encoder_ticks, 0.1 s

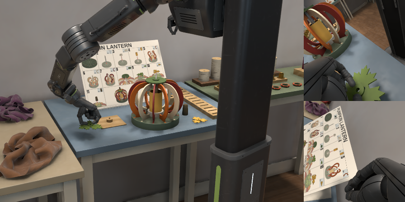R joints 81 64 -96 86 99 -40 -20, 575 -326 1111, 0 0 -100, 82 58 0, 0, tips 13 37 104, 20 44 105, 5 42 106, -8 35 51, -18 34 46. L joints 43 40 -81 53 114 -67 -109, 399 275 844, -17 5 -98, 28 96 0, 7, tips 14 -25 90, 15 -53 92, 5 -36 57, -8 -35 51, -18 -34 46. Torso joints 931. Base. Camera -823 1020 1472, 71 -61 -35, -65 -76 1
2968,2778,958,3027,3175,1594,1825,0,13,37,104,20,44,105,5,42,106,-8,35,51,-18,34,46,2534,2507,1124,2646,3341,1282,810,7,14,-25,90,15,-53,92,5,-36,57,-8,-35,51,-18,-34,46,931,0,0,2048

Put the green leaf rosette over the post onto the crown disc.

2968,2778,958,3027,3175,1594,1824,0,13,41,103,19,42,105,5,40,104,-9,35,51,-18,34,46,2558,2571,1118,2866,3307,1335,996,4,15,-27,89,15,-51,91,5,-36,58,-8,-35,51,-17,-34,46,931,0,0,2048
